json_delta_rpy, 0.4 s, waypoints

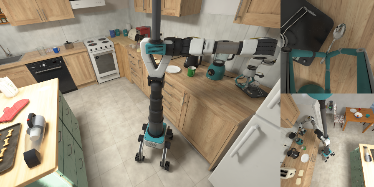R 234 -723 35, 0 1 -100, -39 92 1, 1, tips 0 -10 167, 6 3 166, -4 4 166. Base. Camera -881 -185 763, 74 28 -62, 30 -95 -7

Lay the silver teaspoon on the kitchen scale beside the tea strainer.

{"arm": {"position": {"x": 31.8, "y": -55.1, "z": -10.2}, "rotation": {"roll": -0.4, "pitch": -0.3, "yaw": 0.2}, "grip": 0.00, "thumb": {"thumb_x": 0.0, "thumb_y": 7.1, "thumb_z": -4.0}, "index": {"index_x": -7.0, "index_y": -4.0, "index_z": -4.0}, "middle": {"middle_x": 7.0, "middle_y": -5.0, "middle_z": -4.6}}, "base": {"forward": 0.3, "left": -0.5, "turn_left": 0.0}}
